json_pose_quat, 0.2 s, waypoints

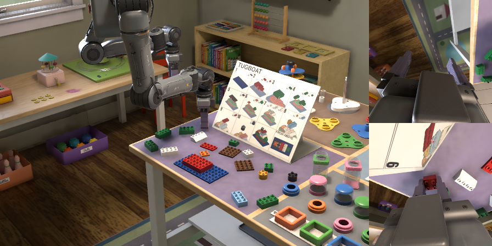R 321 44 31, 0 0 -100, -24 -97 0, 31. L 233 316 140, 0 0 -100, 0 -100 0, 94. Base. Camera -49 -1820 952, 14 89 -44, 99 -17 -3
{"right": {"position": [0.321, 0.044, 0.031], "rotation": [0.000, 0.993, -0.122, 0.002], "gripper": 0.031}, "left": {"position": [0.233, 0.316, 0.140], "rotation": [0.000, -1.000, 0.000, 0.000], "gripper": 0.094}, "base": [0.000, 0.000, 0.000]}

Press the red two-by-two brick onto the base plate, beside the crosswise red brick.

{"right": {"position": [0.316, 0.010, 0.047], "rotation": [0.000, 0.986, -0.169, 0.002], "gripper": 0.000}, "left": {"position": [0.233, 0.315, 0.140]}, "base": [0.000, 0.000, 0.001]}
